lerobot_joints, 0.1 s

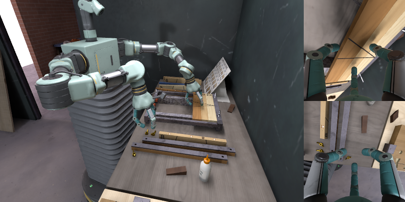R joints 95 49 -94 120 -132 101 -42, 482 -219 219, 24 0 -97, -11 -99 -3, 44, tips 0 -30 147, 26 15 146, -26 15 147. L joints 85 43 -102 93 -138 77 109, 605 275 103, 36 8 -93, 27 94 18, 83, tips 0 50 146, 43 -24 146, -43 -25 147. Torso joints 433. Base. Camera 759 -761 663, -38 79 -48, 91 42 -3
{"right_j1.pos": 95.2, "right_j2.pos": 48.9, "right_j3.pos": -94.3, "right_j4.pos": 120.5, "right_j5.pos": -131.9, "right_j6.pos": 100.6, "right_j7.pos": -42.0, "right_grip.pos": 31, "right_thumb_x.pos": 0.0, "right_thumb_y.pos": -30.3, "right_thumb_z.pos": 146.9, "right_index_x.pos": 25.7, "right_index_y.pos": 15.1, "right_index_z.pos": 146.3, "right_middle_x.pos": -25.8, "right_middle_y.pos": 15.3, "right_middle_z.pos": 146.6, "left_j1.pos": 84.5, "left_j2.pos": 43.2, "left_j3.pos": -102.5, "left_j4.pos": 93.3, "left_j5.pos": -138.4, "left_j6.pos": 77.3, "left_j7.pos": 109.2, "left_grip.pos": 59, "left_thumb_x.pos": 0.0, "left_thumb_y.pos": 49.9, "left_thumb_z.pos": 146.4, "left_index_x.pos": 42.7, "left_index_y.pos": -24.5, "left_index_z.pos": 146.4, "left_middle_x.pos": -43.2, "left_middle_y.pos": -25.5, "left_middle_z.pos": 146.7, "t1.pos": 433.0, "forward.pos": 0.0, "left.pos": 0.0, "turn_left.pos": 0.0}

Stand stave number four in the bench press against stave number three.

{"right_j1.pos": 95.2, "right_j2.pos": 48.9, "right_j3.pos": -94.3, "right_j4.pos": 120.5, "right_j5.pos": -131.9, "right_j6.pos": 100.6, "right_j7.pos": -41.9, "right_grip.pos": 31, "right_thumb_x.pos": 0.0, "right_thumb_y.pos": -30.3, "right_thumb_z.pos": 147.0, "right_index_x.pos": 25.4, "right_index_y.pos": 14.4, "right_index_z.pos": 146.3, "right_middle_x.pos": -26.0, "right_middle_y.pos": 15.3, "right_middle_z.pos": 146.7, "left_j1.pos": 86.4, "left_j2.pos": 43.7, "left_j3.pos": -102.3, "left_j4.pos": 94.3, "left_j5.pos": -137.5, "left_j6.pos": 78.8, "left_j7.pos": 108.2, "left_grip.pos": 59, "left_thumb_x.pos": 0.0, "left_thumb_y.pos": 49.5, "left_thumb_z.pos": 146.3, "left_index_x.pos": 42.9, "left_index_y.pos": -24.5, "left_index_z.pos": 146.4, "left_middle_x.pos": -42.8, "left_middle_y.pos": -25.4, "left_middle_z.pos": 146.6, "t1.pos": 433.0, "forward.pos": -0.1, "left.pos": 0.0, "turn_left.pos": 0.0}
